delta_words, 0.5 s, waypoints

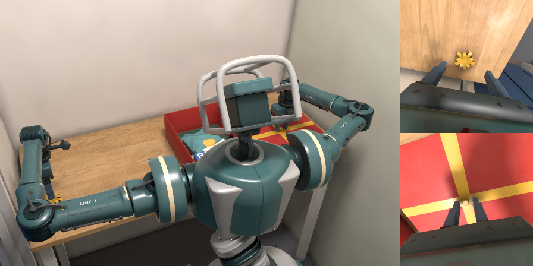R 364 990 1324, -1 100 1, 92 0 38, 30. L -483 934 911, 0 100 0, 41 0 -91, 90. Base. Camera 1033, 1 61 79, 100 -2 0

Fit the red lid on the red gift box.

R left 1 down 8 away 1 tipaway 0 L up 1
